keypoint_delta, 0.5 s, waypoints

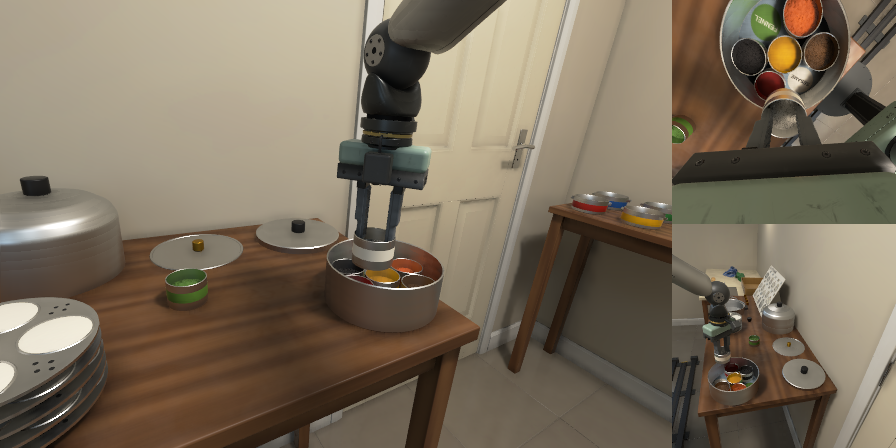R 67 166 444, 0 100 0, 94 0 -34, 29. Camera 306, 2 33 94, 100 -7 0

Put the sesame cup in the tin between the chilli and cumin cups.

R538511505497499501505499498
